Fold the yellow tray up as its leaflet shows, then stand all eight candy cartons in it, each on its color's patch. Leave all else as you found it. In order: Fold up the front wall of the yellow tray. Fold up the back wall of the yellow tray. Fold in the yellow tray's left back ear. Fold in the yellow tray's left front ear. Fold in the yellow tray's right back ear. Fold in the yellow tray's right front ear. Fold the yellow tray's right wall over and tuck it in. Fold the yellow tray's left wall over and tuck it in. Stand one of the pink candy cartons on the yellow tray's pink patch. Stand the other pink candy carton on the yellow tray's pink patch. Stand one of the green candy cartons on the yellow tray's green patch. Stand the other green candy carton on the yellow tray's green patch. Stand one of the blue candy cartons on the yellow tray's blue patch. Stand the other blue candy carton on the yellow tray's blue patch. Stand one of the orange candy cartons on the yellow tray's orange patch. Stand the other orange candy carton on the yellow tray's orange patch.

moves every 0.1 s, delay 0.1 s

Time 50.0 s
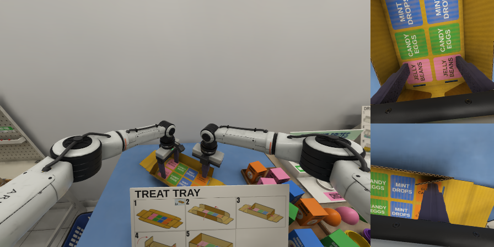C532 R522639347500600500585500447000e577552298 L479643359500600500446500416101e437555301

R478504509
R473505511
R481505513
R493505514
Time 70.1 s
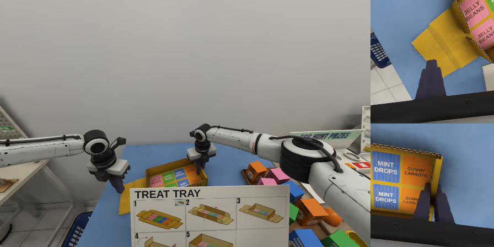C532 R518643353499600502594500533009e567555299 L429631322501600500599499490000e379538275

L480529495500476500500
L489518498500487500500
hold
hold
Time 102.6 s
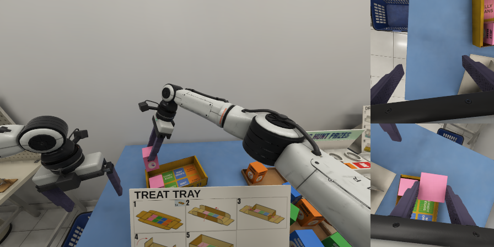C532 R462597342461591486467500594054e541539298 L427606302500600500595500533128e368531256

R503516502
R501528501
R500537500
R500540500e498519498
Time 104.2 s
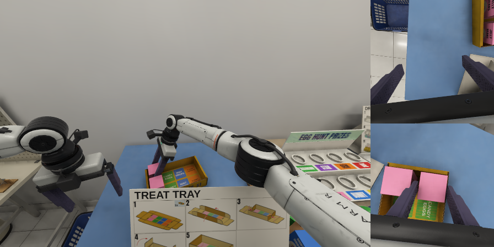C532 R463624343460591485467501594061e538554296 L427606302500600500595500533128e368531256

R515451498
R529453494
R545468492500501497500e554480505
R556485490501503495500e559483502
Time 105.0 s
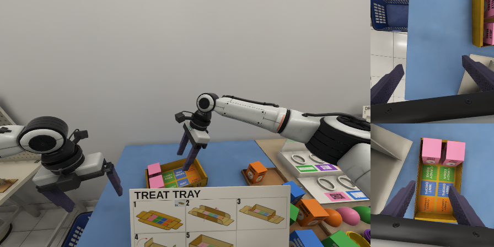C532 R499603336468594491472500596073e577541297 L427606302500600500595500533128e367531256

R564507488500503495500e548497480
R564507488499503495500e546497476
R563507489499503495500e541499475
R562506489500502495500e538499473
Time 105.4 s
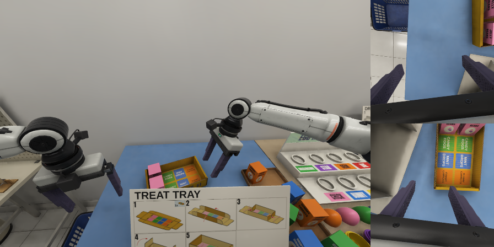C532 R526606331474596493477501597073e599540288 L427607302500600500595500533128e367531256

R563506489500502495500e537500470
R563506488500503495500e535499469 Le499502499
R562507485501503494500e531500467
R560506482501503494500e528500465
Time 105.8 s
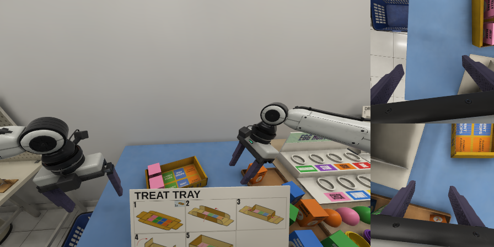C532 R554609326480598495481501598073e615540275 L427607302500600500595500533128e367531256

R558506476500503495500e528499459
R556506471500503495500
R552506466501503495500
R548505461501503495500
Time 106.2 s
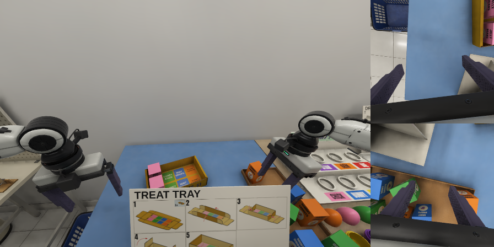C532 R576611316487599497485501599073e628540256 L427606302500600500595500533128e367531256

R545506456500503495500
R543506454500503495500
R541506453500503495500
R540505454500502496500
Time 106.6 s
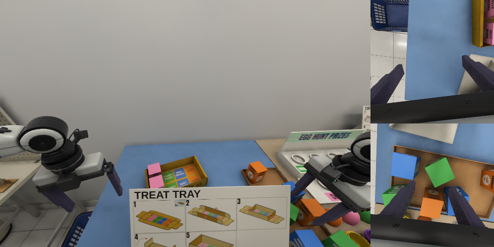C532 R599614294494600500491500600073e635541231 L427606302500600500595500533128e367531256

R536505458500502496500
R530504465500502496500e493501456
R517502480e495502476
R506501494e498503494
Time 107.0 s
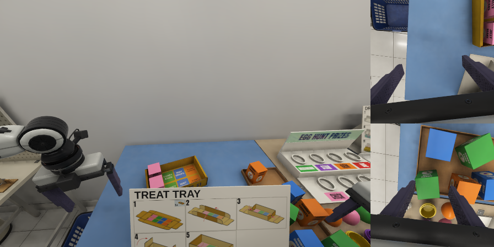C532 R613615278500600501494499600073e634541207 L427606302500600500595500533128e367531256

hold
hold
R501502500499493500500
R503505499500485500500
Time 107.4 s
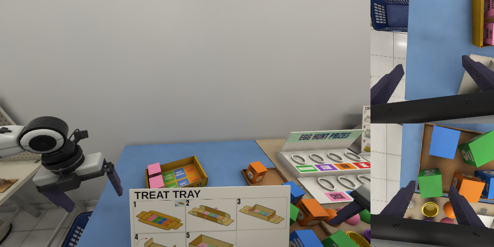C532 R613616277500600500493500600073e633542205 L427606302500600500595500533128e367531256

R503509499500483500500
R503513499500485500500
R502520500500491500500
R500525500500497500476
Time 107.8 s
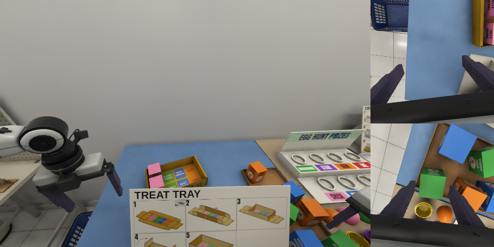C532 R615621277500600500469500595073e634542205 L427606302500600500595500533128e368531256

R500517500
R500506500
hold
hold
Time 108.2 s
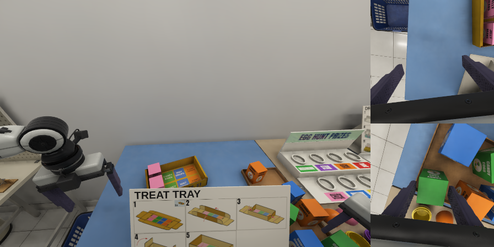C532 R615627277500600500468500595058e634541206 L427606302500600500595500533128e367531256

hold
R500499500
R500494500500500500494
R500487500
R500472500
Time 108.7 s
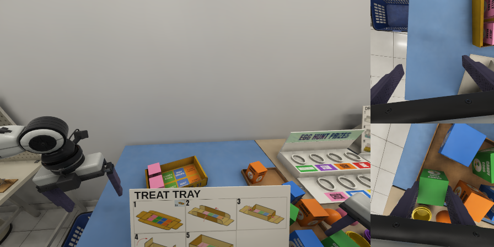C532 R615626277500600500468500595054e634541206 L427606302500600500595500533128e367531256

R499457501
R495446505e501504503
R490444511e503505518
R479455524 L500500500
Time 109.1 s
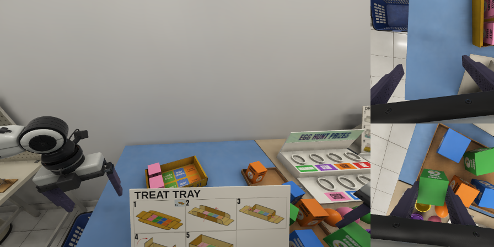C532 R614608278500600500469500595054e634542205 L427606302500600500595500533128e367531256

R468470537
R460487544
R458499547
R457505546
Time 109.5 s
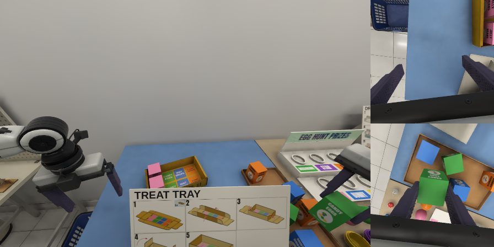C532 R602594292500600499468501595054e635540227 L427606302500600500595500533128e367531256

R456505545
R453506542
R449506538e475496553
R445506531501499500500e471496550
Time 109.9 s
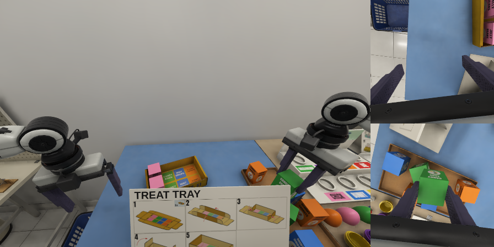C532 R582597311500600499468501595054e629538254 L427606302500600500595500533128e367531256

R443505525e468496545
R440506518
R439505512
R438505508
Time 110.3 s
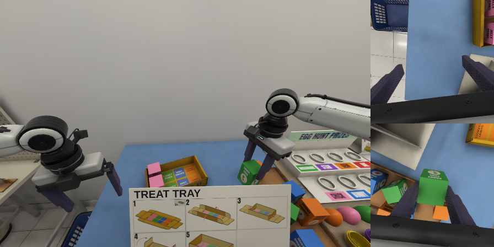C532 R561598322501600499468501595054e614536275 L427606302500600500595500533128e367531256

R437506506
R437505505501499501500e454499529
R437505505e452499525
R438506505e447499522
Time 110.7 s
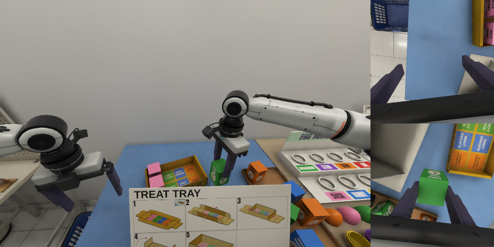C532 R529602326501600499467501594054e595537290 L427606302500600500595500533128e367531256

R438506505
R438505505
R439505505
R444504505
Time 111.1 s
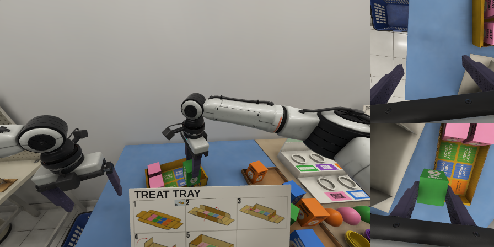C532 R502604328500600499467501594054e570537299 L427606302500600500595500533128e367531256

R453504505
R474502503
R493500501
hold
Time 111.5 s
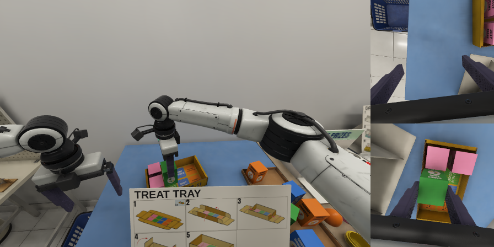C532 R482606330501600499467501594054e551539299 L427606302500600500595500533128e368531256

R501500501
hold
R501502501
R503505502
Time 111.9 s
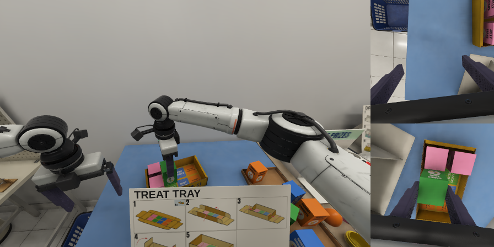C532 R482606330500600500467500594054e551539299 L427606302500600500595500533128e367531256

R503517502e502504501
R502530501
R500536500
R500537500500500500510
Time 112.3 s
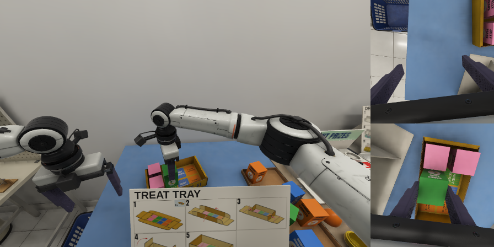C532 R483614331500600500467500594054e551543299 L427606302500600500595500533128e367531256

R500530500501500500503
R500521499501500500507
R500510499
hold
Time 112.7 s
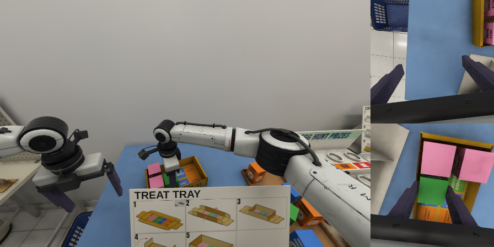C532 R483626331500600500467500594057e550550299 L427606302500600500595500533128e367531256

hold
R501496501
R501479501
R503461500500500500512
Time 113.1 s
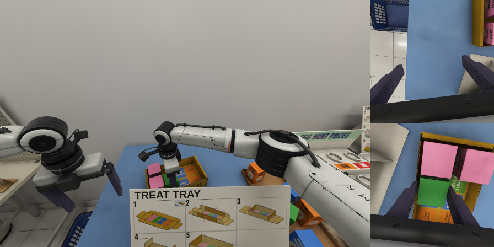C532 R483628331500600500467500594061e551550299 L427606302500600500595500533128e367531256

R514452498e517472503
R528453497499499500500
R544468496498496501500
R555487495497493503500
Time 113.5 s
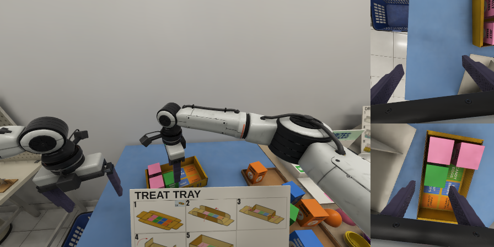C532 R487611330500600501467499594073e559540300 L427607302500600500595500533128e368531256

R561499495497493503500e562501489
R562505494498494502500
R562507494498494502500
R562508494497494502500
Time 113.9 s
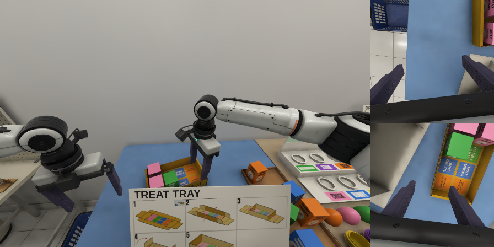C532 R515605328496600498458500591073e584539295 L427606302500600500595500533128e367531256

R561509493497494502500e548503473
R560509491498494502500
R560507488498493502500
R560507484498493502500
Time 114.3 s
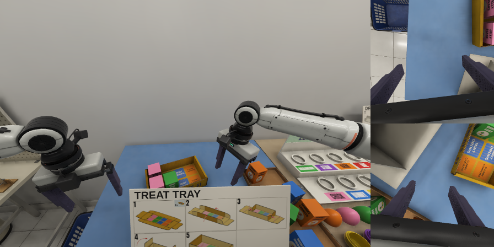C532 R541609324492600495449500586073e607542282 L427606302500600500595500533128e367531256

R558508479498494502500
R555508475498495501500
R553507470498495501500
R551506468498495502500
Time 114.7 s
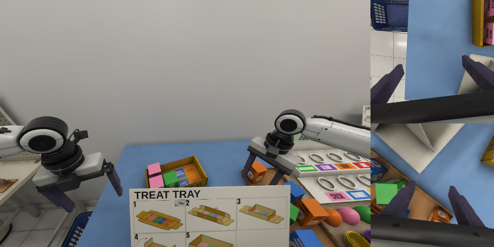C532 R564612317489599492442500581073e623544264 L427606302500600500595500533128e367531256

R545506469498495502500
R537506474499496501500
R521503485499498500500
R506501495
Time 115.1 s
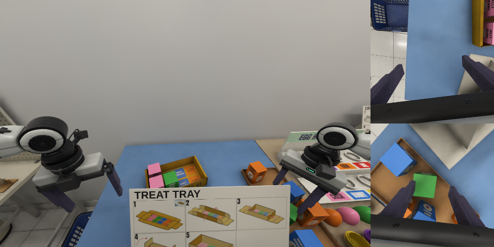C532 R586615302487599490436499577073e632544244 L427606302500600500595500533128e367531256

R500500500
hold
R500502500
R500512500500499500500
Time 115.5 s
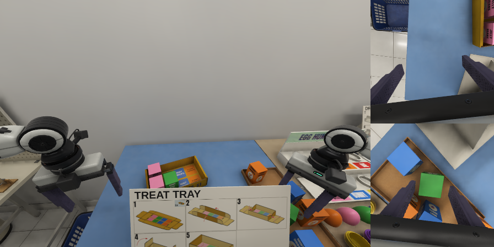C532 R588615301487599489435500576073e633544242 L427606302500600500595500533128e367531256

R500522500
R500524500500499500500
R500521499500499500476e499502503
R501513499e500499501
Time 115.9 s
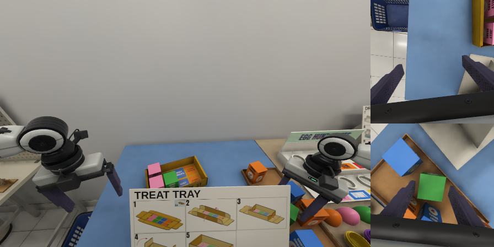C532 R588622301487598488434500575073e632545243 L427606302500600500595500533128e367531256

hold
hold
hold
hold
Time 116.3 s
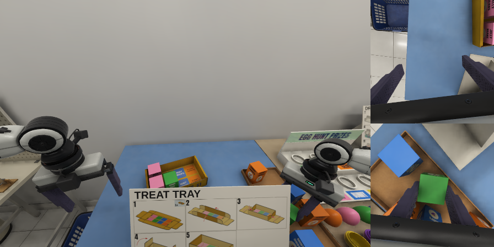C532 R588626300487598488434500575054e632545244 L427606302500600500595500533128e367531256

R500499500500500500494
R500494500
R499487501
R499473502
R497459504
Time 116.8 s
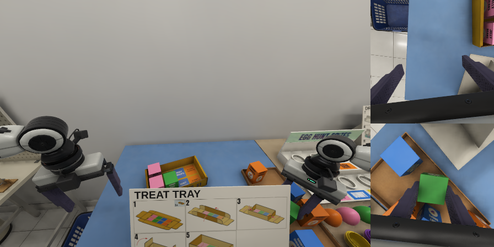C532 R588622301487598488434500575054e632544243 L427606302500600500595500533128e367531256

R491452513500501500500
R484455524500503500505
R474471536500504500500
R464487542500504500500e477495549
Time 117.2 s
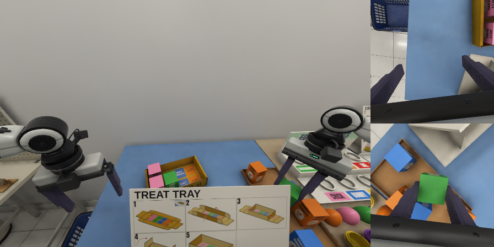C532 R583603309487599489436500577054e631542249 L427606302500600500595500533128e367531256

R455496538500505500500e473496548
R449498531501505500500e471497542
R445498524501506500500e469498537
R442498520501507500500e468499535
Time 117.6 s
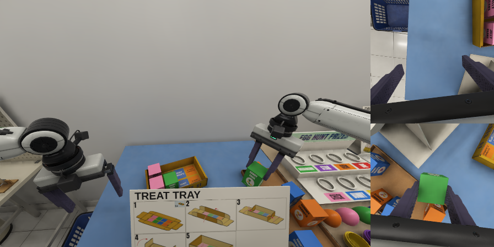C532 R563602324486598489442501581054e619541269 L427607302500600500595500533128e367531256

R441498517501506500500e465498533 Le500500499
R441498515501505501500e462497531
R441498515500505501500e461498527
R441498514500506501500e455498527
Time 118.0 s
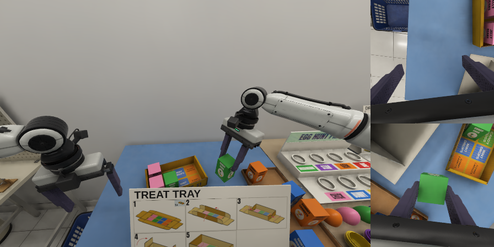C532 R537599332485599491449501586054e604539285 L427606302500600500595500533128e368530256

R441499514501506500500e454499523
R441498515501505500500e451498520 Le499502499
R441497515501505501500e447496517
R442498515501505500500e444497512
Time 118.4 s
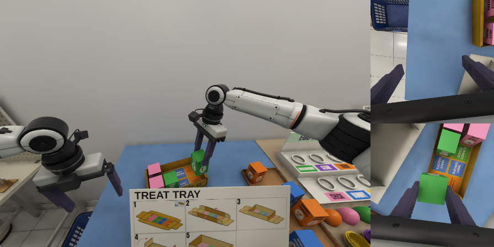C532 R511599338485598491457501590054e582538296 L427607302500600500595500533128e367531256

R442498515501505500500e440498508
R442499515501505501500e439497502
R447498514502505501500
R457498512502504500500
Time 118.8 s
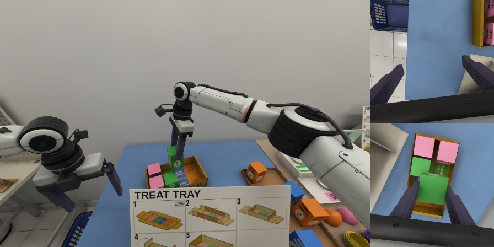C532 R485598345484598492464501593054e555537300 L427606302500600500595500533128e368531256

R475498507
hold
hold
hold
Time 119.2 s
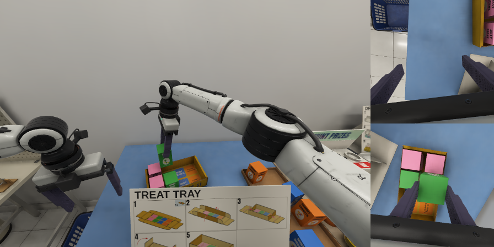C532 R476598347484599494466500594054e540536297 L427606302500600500595500533128e367531256

R502502502
R503506503
R503516503
R501527501
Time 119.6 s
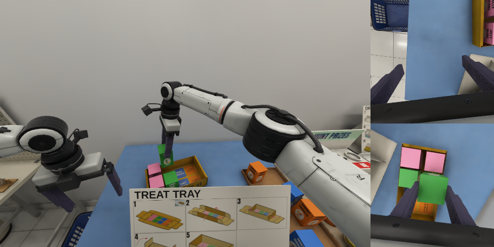C532 R477600348484599494466500594054e540537298 L427606302500600500595500533128e367531256

R500536500
R500540500
R500539500
R500535500500500500510
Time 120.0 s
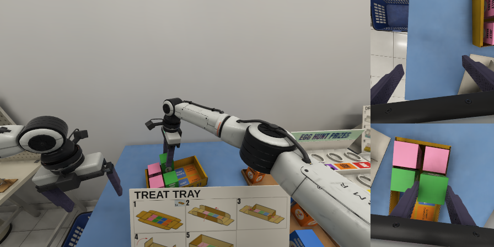C532 R477616348484599494466500594054e540545298 L427606302500600500595500533128e367531256

R500526500500500500503
R500518500500500500507
R500509501
R500503500
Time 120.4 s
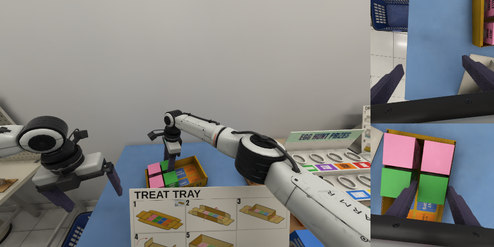C532 R477627348484598494466501594063e538552296 L427606302500600500595500533128e367531256

hold
R501497500
R501478500e506485503
R503458500500500500512e511475505
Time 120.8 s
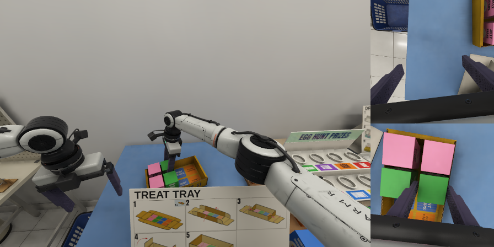C532 R477625348484599494466501594061e538552296 L427606302500600500595500533128e367531256

R518453497500501500500e532473508
R535460492500502499500e550478509
R551477490500503498500
R561494487500504498500
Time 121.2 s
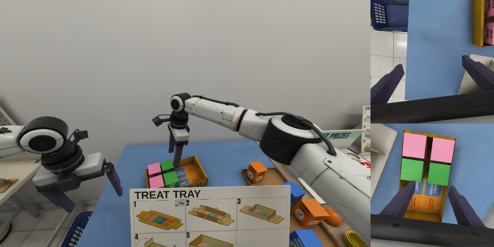C532 R488607346485599496468499595073e552541299 L427606302500600500595500533128e367531256

R565504486499504498500
R566505486499504498500e560501489
R565505486499503498500e557499483
R565505486499503498500e553500480
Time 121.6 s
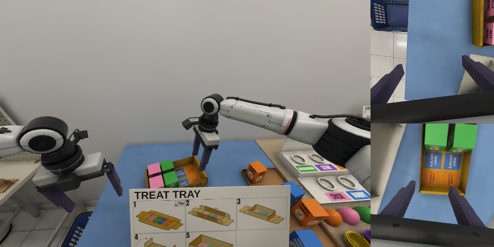C532 R516608340487599497474499597073e580541296 L427606302500600500595500533128e367531256

R565506486499504497500e549500476
R565506487499504497500e546500472
R565505487499504498500e544501469
R565505486499504498500e540501467
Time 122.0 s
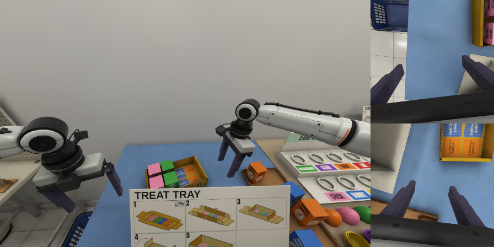C532 R541610335490599498479500598073e603541285 L427607302500600500595500533128e367531256

R564505484500504497500e537500464
R562505480500504497500e534500461
R557505471500504497500e532501457
R551505461500504497500e530501452
